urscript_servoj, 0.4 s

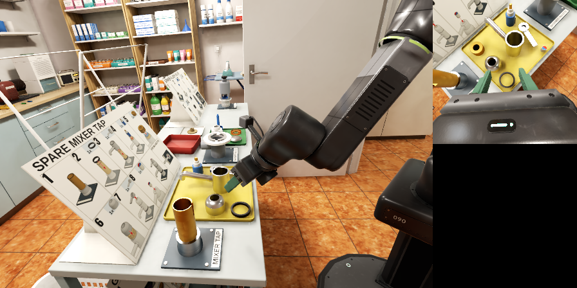R joints 26 40 103 -66 36 -64, 472 -365 966, 3 -62 -79, -100 -5 0, 61. Torso joints 478. Camera 793 -28 1308, -55 -71 -45, -77 64 -8
servoj([0.4533, 0.6900, 1.7958, -1.1523, 0.6358, -1.1132])
rq_move(114)
set_torso([0.478])

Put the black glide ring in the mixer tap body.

servoj([0.4948, 0.8265, 1.8388, -1.4326, 0.5634, -0.8219])
